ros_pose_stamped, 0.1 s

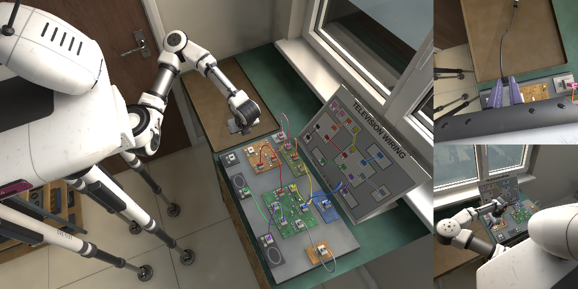R 603 3 135, 0 40 -92, 100 -2 0, 14. Base. Camera 377 -591 1006, 11 54 -83, 93 -36 -11
pose: {position: {x: 0.6026, y: 0.0030, z: 0.1346}, orientation: {x: -0.698, y: -0.687, z: -0.145, w: 0.144}}
gripper: {position: 0.0139}
base: {forward: 0.0000, left: 0.0000, turn_left: 0.000}

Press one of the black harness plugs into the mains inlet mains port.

pose: {position: {x: 0.5769, y: -0.0292, z: 0.1270}, orientation: {x: -0.683, y: -0.672, z: -0.203, w: 0.202}}
gripper: {position: 0.0000}
